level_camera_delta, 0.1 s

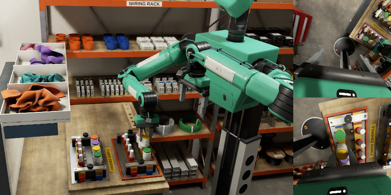R 47 889 1410, 0 100 -1, -97 0 -23, 36. L 209 574 1171, 0 100 0, -56 0 83, 110. Base. Camera 1039, 3 43 90, 100 -6 0

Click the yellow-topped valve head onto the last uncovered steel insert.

R500508500500500500490 L500500500
